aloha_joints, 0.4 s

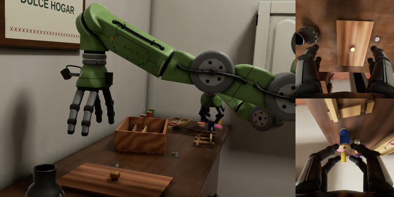R joints 32 1 42 79 105 126 95, 433 -565 70, -3 -57 -82, 100 -5 0, 27, tips 18 -21 147, 18 22 148, -18 20 147, -18 -18 147. L joints 5 36 57 23 113 156 -162, 638 244 170, 0 0 -100, 0 -100 0, 126, tips 18 74 147, 18 -74 147, -18 -74 147, -18 74 147. Torso joints 833. Base. Camera 249 1006 359, 30 -94 -14, -95 -31 5
[0.086, 0.632, 0.988, 0.400, 1.979, 2.716, -2.819, 1.00, 0.018, 0.074, 0.147, 0.018, -0.074, 0.147, -0.018, -0.074, 0.147, -0.018, 0.074, 0.147, 0.559, 0.012, 0.730, 1.386, 1.830, 2.202, 1.650, 0.22, 0.018, -0.021, 0.147, 0.018, 0.022, 0.148, -0.018, 0.020, 0.147, -0.018, -0.018, 0.147, 0.833, 0.000, 0.000, 0.000]

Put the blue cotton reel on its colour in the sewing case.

[0.086, 0.632, 0.988, 0.401, 1.979, 2.716, -2.819, 1.00, 0.018, 0.074, 0.147, 0.018, -0.074, 0.147, -0.018, -0.074, 0.147, -0.018, 0.074, 0.147, 0.559, 0.014, 0.746, 1.383, 1.816, 2.222, 1.630, 0.08, 0.018, -0.015, 0.145, 0.018, 0.013, 0.145, -0.018, 0.015, 0.145, -0.018, -0.013, 0.145, 0.834, 0.000, 0.000, 0.000]
